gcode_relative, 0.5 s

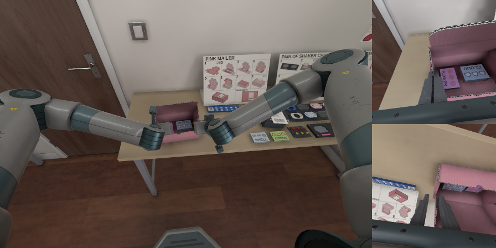R 626 -128 118, 77 7 -63, -10 100 -1, 28. L 633 96 108, 78 7 -62, 10 -100 1, 2. Base. Head -5 48. Camera 135 -5 658, 66 -6 -75, -9 -100 0

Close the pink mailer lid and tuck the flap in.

T1 G91 G1 X23.1 Y-22.2 Z71.2 A-10.5 B13.3 C23.8 S38.2
T2 G91 G1 X-0.3 Y-1.5 Z0.4 A0.0 B0.0 C0.0 S0.4
